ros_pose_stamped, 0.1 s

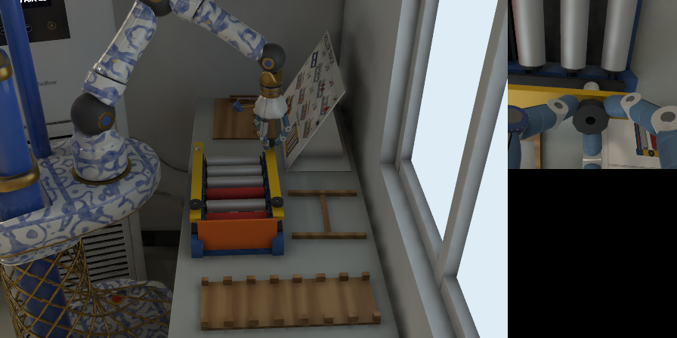R 494 -158 123, 0 0 -100, 79 61 0, 26, tips 0 -22 147, 18 10 146, -18 10 147. Base. Camera -302 -1437 1071, 41 71 -57, 87 -50 0
pose: {position: {x: 0.4941, y: -0.1581, z: 0.1228}, orientation: {x: -0.441, y: -0.897, z: -0.001, w: 0.003}}
gripper: {position: 0.0260}
thumb: {thumb_x: 0.0000, thumb_y: -0.0221, thumb_z: 0.1467}
index: {index_x: 0.0180, index_y: 0.0095, index_z: 0.1463}
middle: {middle_x: -0.0178, middle_y: 0.0102, middle_z: 0.1466}
base: {forward: 0.0000, left: 0.0000, turn_left: 0.000}

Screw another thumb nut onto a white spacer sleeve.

pose: {position: {x: 0.4933, y: -0.1586, z: 0.1206}, orientation: {x: -0.445, y: -0.895, z: -0.001, w: 0.003}}
gripper: {position: 0.0110}
thumb: {thumb_x: 0.0000, thumb_y: -0.0131, thumb_z: 0.1427}
index: {index_x: 0.0080, index_y: 0.0035, index_z: 0.1413}
middle: {middle_x: -0.0088, middle_y: 0.0022, middle_z: 0.1416}
base: {forward: -0.0001, left: -0.0001, turn_left: 0.000}
